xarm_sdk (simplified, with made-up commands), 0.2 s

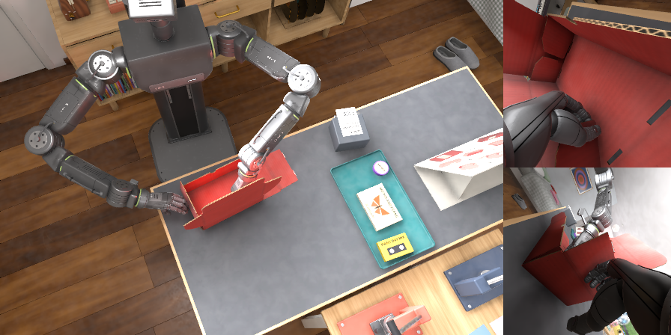R 540 -116 79, 45 36 -82, 4 91 42, 57, tips 12 5 105, 18 74 105, 3 74 105, -10 74 102, -23 76 91. L 543 131 16, 33 32 -89, -22 94 26, 0, tips 21 -35 104, 17 -46 101, 4 -37 91, -12 -91 103, -24 -87 86. Base. Camera 961 -17 1440, -34 13 -93, 29 96 3
right.set_servo_cartesian([539.6, -115.5, 79.5, 153.1, 23.4, 166.4])
right.set_gripper_position(596)
right.move_thumb(12.3, 4.7, 104.7)
right.move_index(18.3, 73.6, 104.7)
right.move_middle(3.5, 74.0, 105.3)
right.move_ring(-10.5, 74.3, 102.0)
right.move_little(-22.8, 76.3, 91.1)
left.set_servo_cartesian([542.5, 131.3, 15.8, 163.9, 22.3, -172.8])
left.set_gripper_position(0)
left.move_thumb(21.1, -35.1, 103.7)
left.move_index(17.5, -45.9, 101.1)
left.move_middle(4.1, -37.1, 90.8)
left.move_ring(-11.9, -90.8, 102.8)
left.move_little(-23.7, -86.6, 86.5)
base.move(0.0, 0.0, 0.0)

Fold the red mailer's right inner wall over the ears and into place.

right.set_servo_cartesian([540.7, -99.4, 82.3, 154.1, 30.8, 171.3])
right.set_gripper_position(604)
right.move_thumb(12.1, 4.9, 104.6)
right.move_index(18.7, 75.2, 105.0)
right.move_middle(3.0, 74.1, 105.3)
right.move_ring(-10.5, 74.1, 102.0)
right.move_little(-23.1, 76.9, 91.0)
left.set_servo_cartesian([542.7, 131.1, 8.8, 164.0, 22.4, -172.6])
left.move_thumb(19.5, -63.7, 87.3)
left.move_index(16.7, -37.1, 97.0)
left.move_middle(1.7, -30.3, 83.6)
left.move_ring(-11.7, -88.9, 103.4)
left.move_little(-23.6, -86.8, 86.2)
base.move(0.0, 0.1, 0.0)
